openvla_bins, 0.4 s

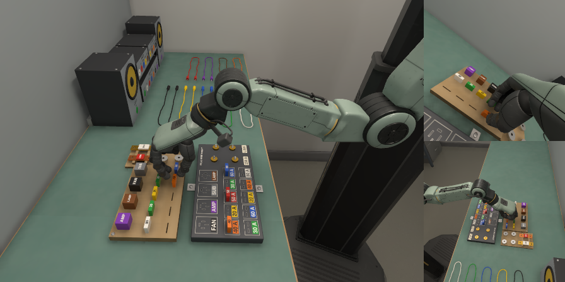R -97 77 632, -6 77 63, -100 -5 -3, 15, tips 19 39 149, 30 73 150, 8 73 149, -13 48 80. Base. Camera 525, 2 -77 -63

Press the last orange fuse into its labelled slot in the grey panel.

127 130 131 128 128 128 34 128 128 128 128 128 128 128 128 128 128 128 128 128 128 128
